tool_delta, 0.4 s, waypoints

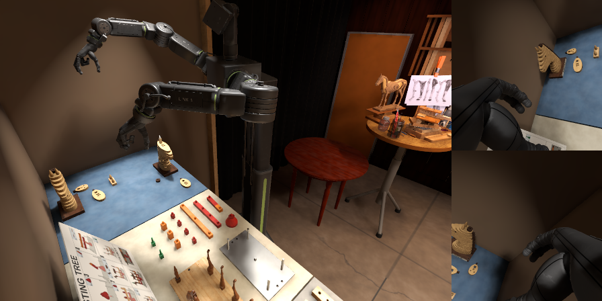R -629 216 1107, 3 100 -6, -87 0 -49, 59, tips 12 3 104, 20 75 105, 5 75 105, -8 34 56, -18 32 50. L -300 370 666, 0 100 0, 100 0 -5, 53, tips 12 -7 105, 20 -72 105, 5 -72 105, -8 -33 55, -18 -33 50. Base. Camera 789, -1 51 86, 100 2 0

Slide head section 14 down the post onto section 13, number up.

R502499500500500500500t500500500i500500500m500500500r500500500l500500500 L498501500500500500499t500500500i500500500m500500500r500500500l500500499 B510486537
